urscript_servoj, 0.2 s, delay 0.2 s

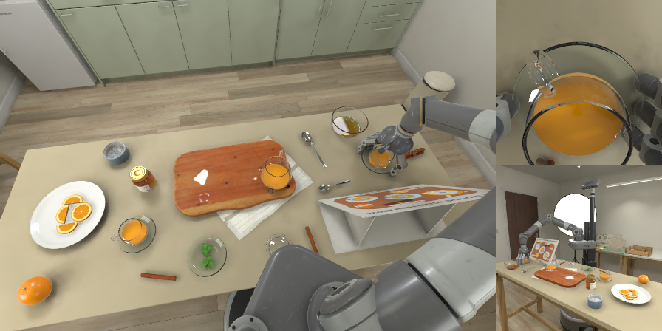R joints 32 63 43 84 -65 62 -52, 691 -44 22, 1 1 -100, 49 87 1, 121, tips 0 -75 176, 30 63 178, 0 70 178, -30 62 178. Torso joints 894. Base. Head 28 60. Camera 0 188 827, 45 24 -86, 47 -88 0
servoj([0.5534, 1.0933, 0.7505, 1.4619, -1.1350, 1.0774, -0.9007])
rq_move(52)
set_thumb([0.000, -0.075, 0.176])
set_index([0.030, 0.063, 0.178])
set_middle([0.000, 0.070, 0.178])
set_ring([-0.030, 0.062, 0.178])
set_torso([0.894])
set_base([0.000, 0.000, 0.0000])
set_head([0.4864, 1.0408])

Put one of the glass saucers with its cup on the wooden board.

servoj([0.5660, 1.0325, 0.7703, 1.4747, -1.1053, 1.1255, -0.9362])
rq_move(77)
set_thumb([0.000, -0.057, 0.177])
set_index([0.030, 0.054, 0.178])
set_middle([0.000, 0.057, 0.179])
set_ring([-0.030, 0.054, 0.178])
set_base([0.000, 0.000, -0.0003])
set_head([0.4834, 1.0398])
